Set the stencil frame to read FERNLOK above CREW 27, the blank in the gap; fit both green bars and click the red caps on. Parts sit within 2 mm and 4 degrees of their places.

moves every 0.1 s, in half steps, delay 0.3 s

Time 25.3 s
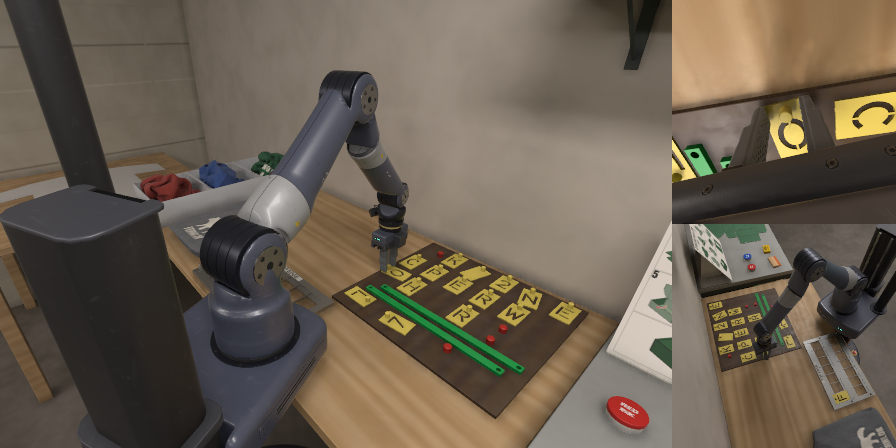C526 R533649484499600500569500573027e503523443

hold
R502494499
R500478500
R496462498500504500500
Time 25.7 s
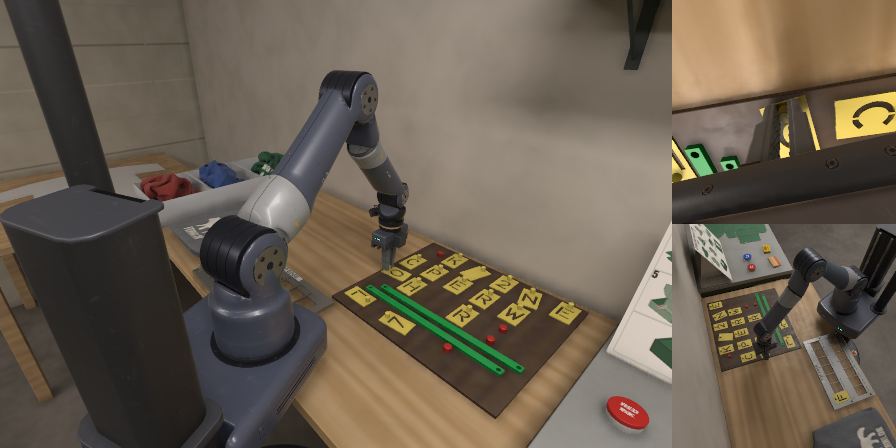C526 R533649484499600500569500573011e503523443

R480454491500516500500
R465456482500528500500
R455466479500532500500
R454480478500536500500
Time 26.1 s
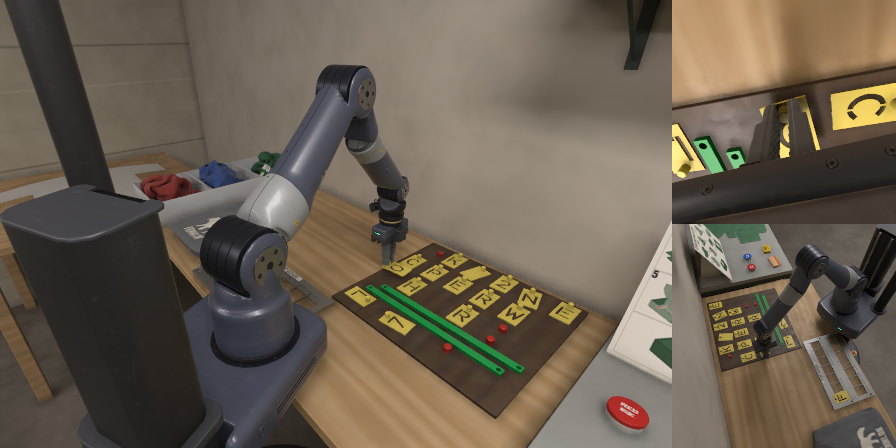C526 R531642483499600500573501569011e500518440

R455488479500536500500
R454490481500536500500
R453492479500536500500
R454494478500536500500
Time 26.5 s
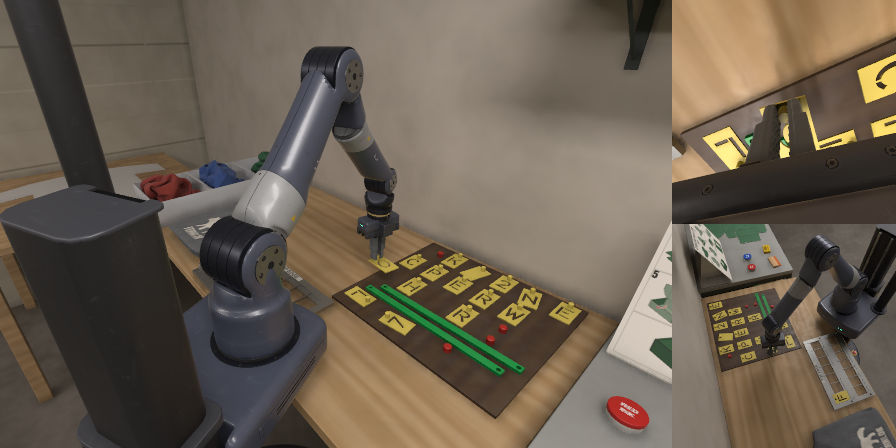C526 R521637479500600500588500547011e494511436

R455496479500536500500
R455498479498536501500
R455498479500536500500
R455498479500536500500
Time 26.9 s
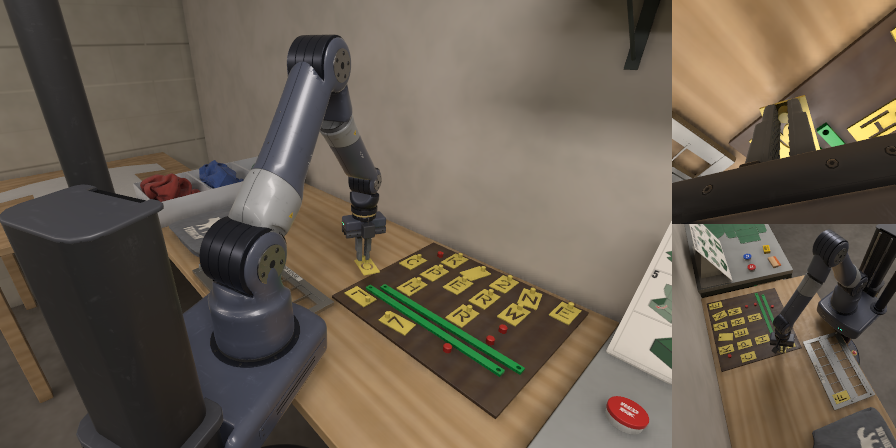C526 R511636475500600500598500521011e488507434

R453498479500536500500
R453498479500536500500
R455500479500536500500
R454500478500536500500
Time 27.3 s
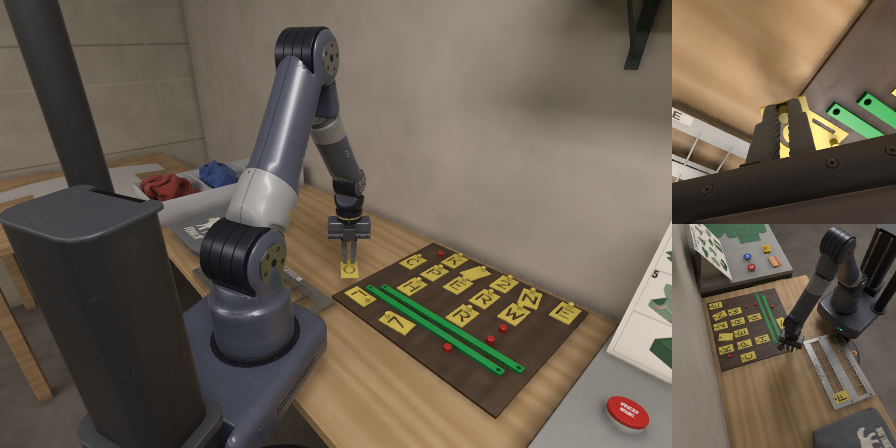C526 R501636470500600500600500493011e483504433

R454502478500536500500
R455502479501536502500
R455502479501536502500
R455504479498536501500
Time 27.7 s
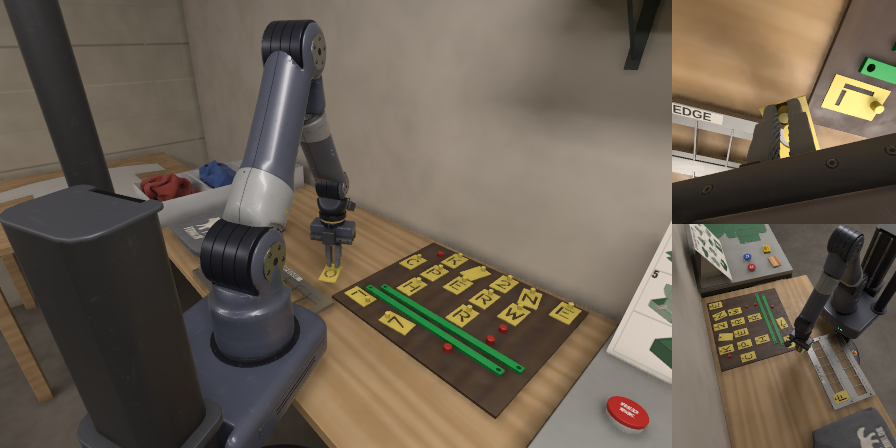C526 R491636466501600500594500466011e477502432

R455508479498536501500
R455512479500536500500
R455518479500536500500
R459526481500532500500
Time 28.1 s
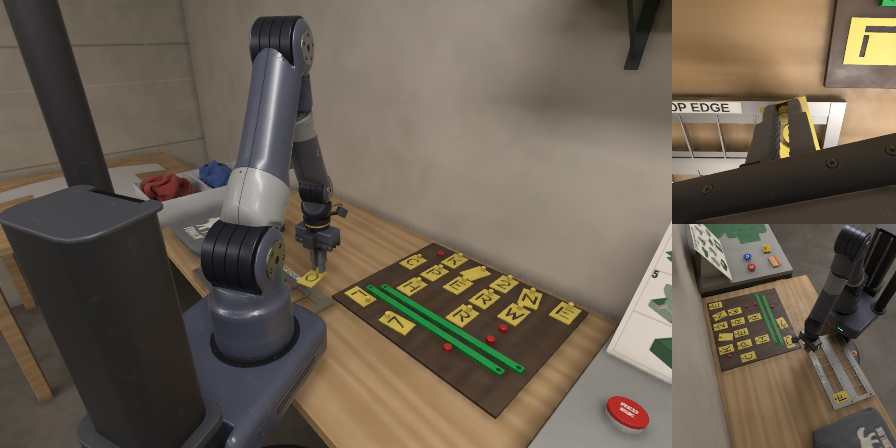C526 R481637461500600500581500441011e472500432

R476534489500520500500
R491536495
R498524497501502502500
R500508497
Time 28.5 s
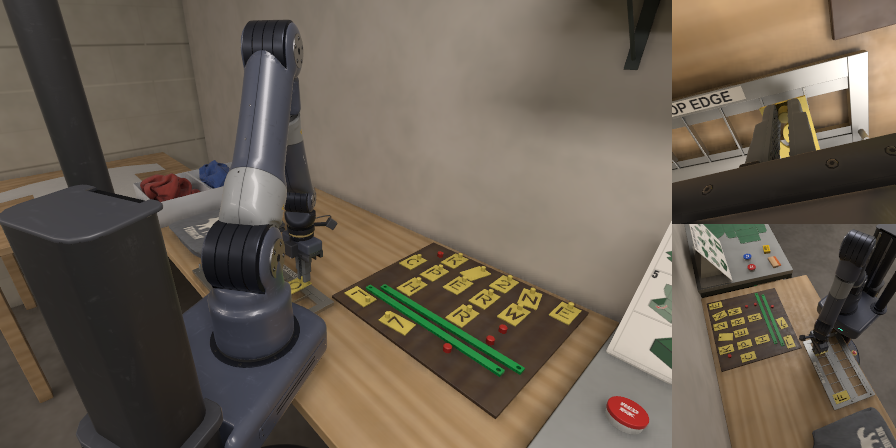C526 R472643458500600500566500425011e469503437

hold
R502498499
hold
hold
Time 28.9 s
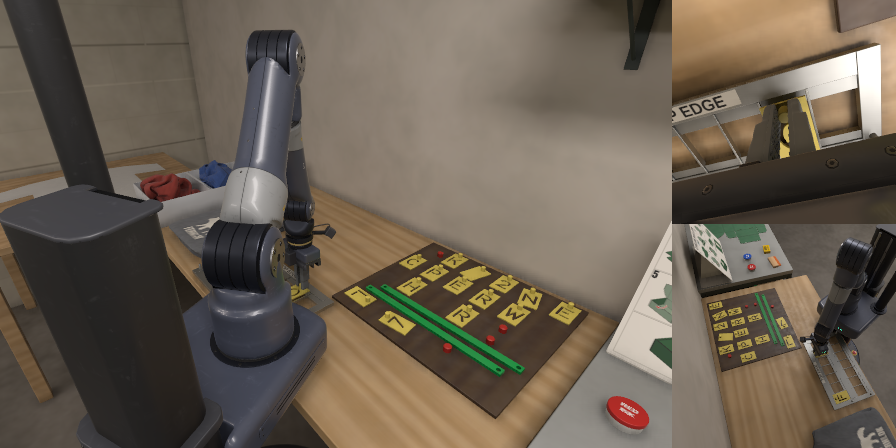C526 R472646458500600500565500424011e469506440

hold
R503500500
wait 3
R500500500500502500500
R501502502500504500500
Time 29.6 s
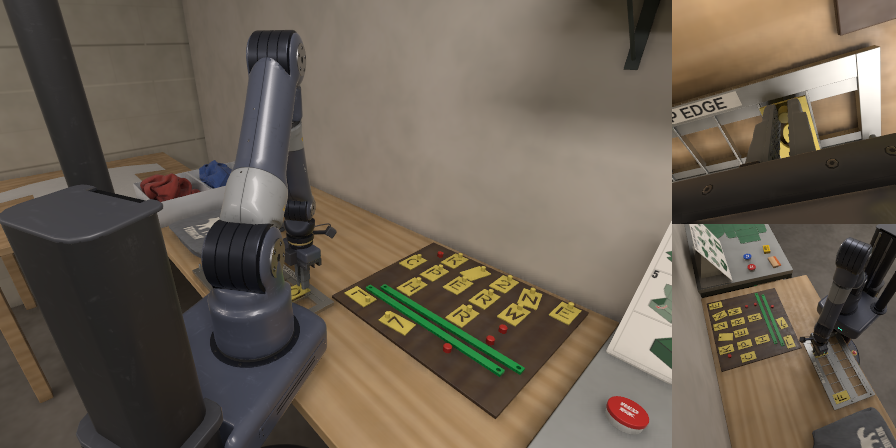C526 R472646458500600500565500424011e470506440

R500504500503504507500
R502506499506502513500
R506506498
R507504497
R503502498497500493500
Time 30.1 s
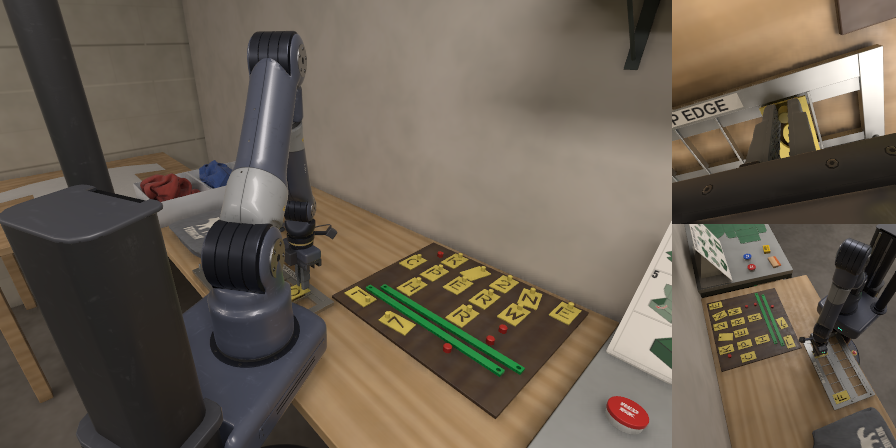C526 R472647458496600502563504423011e472506440

R504504499494500487500
hold
R504502499500500497500
hold
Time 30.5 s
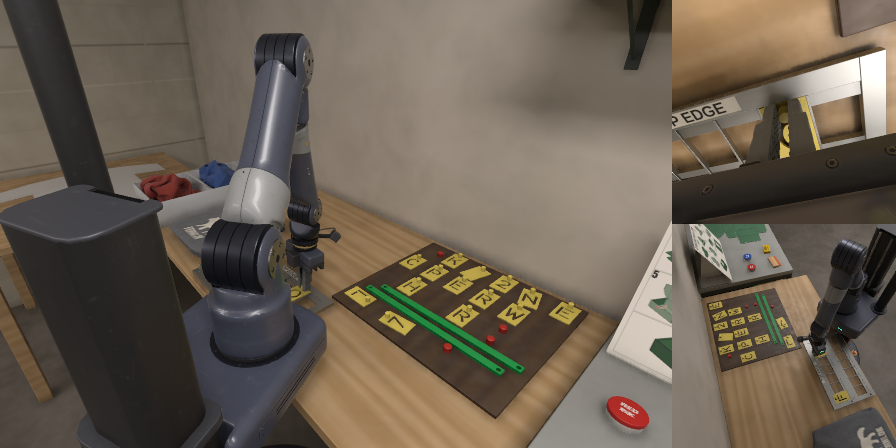C526 R473648458497600501564502423011e471507442

R504500499
R504500499500500500515
hold
hold
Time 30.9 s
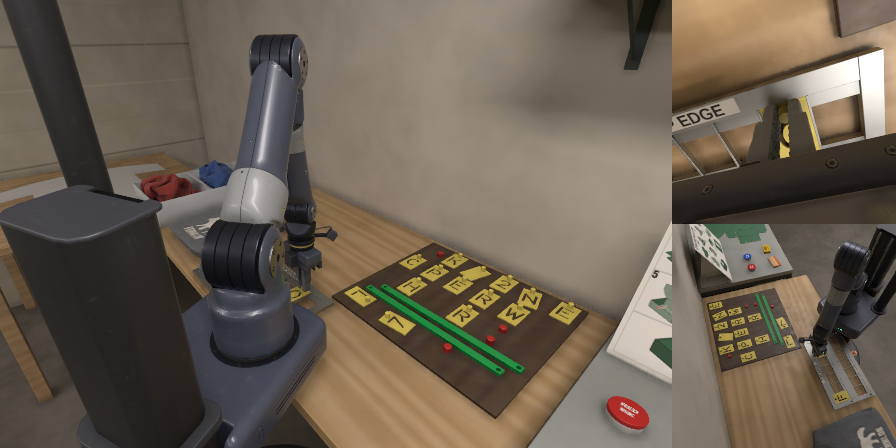C526 R473648458500600500564500423011e470507442

hold
R499496498502500499506
R500480500
R506462501502500499500
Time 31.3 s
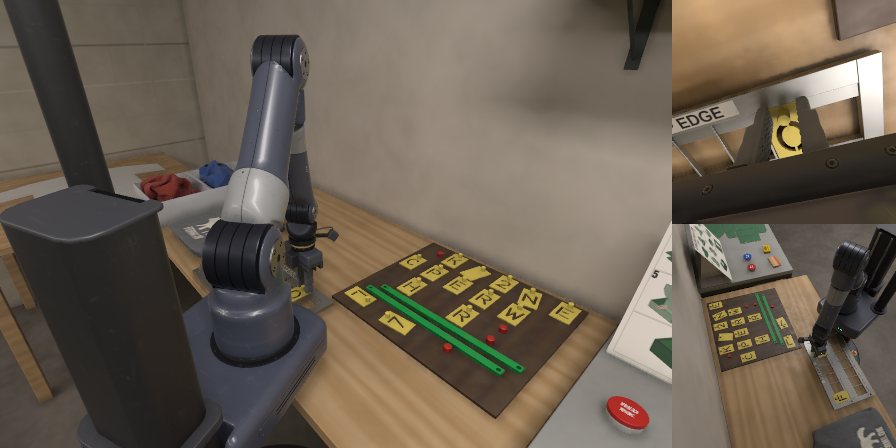C526 R474649458500600500564500423026e471507442

R532450508502500496500
R562450520
R584464528502500499500
R595478532502500499500
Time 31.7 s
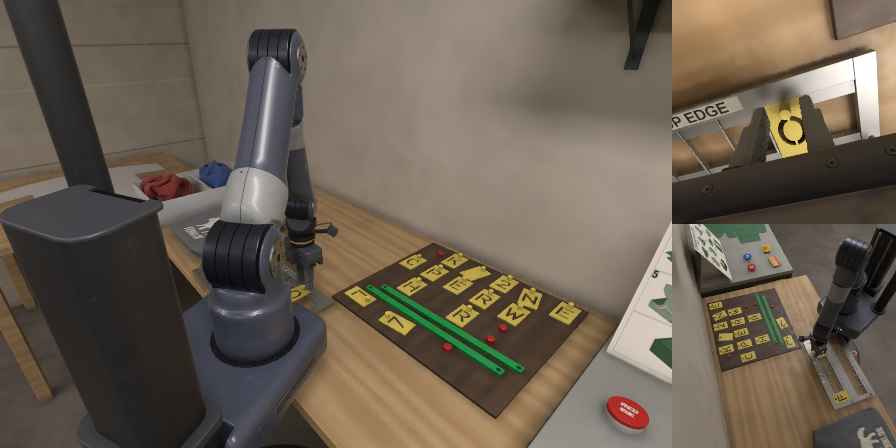C526 R475643459501600501564500423032e470502435

R599490534503500498500
R599496534502500496500
R597498532
R597500532502500496500
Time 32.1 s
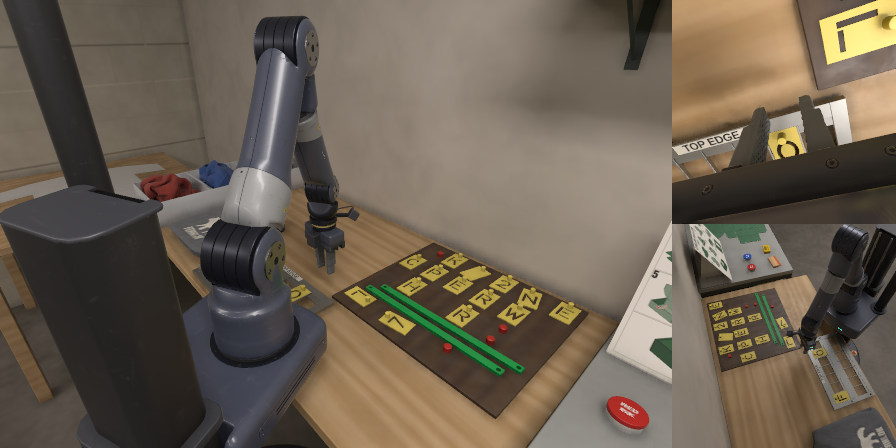C526 R493636465502600503564501423032e480502431

R597500532
R599500534503498498500
R599500534503498498500
R597500532502500496500
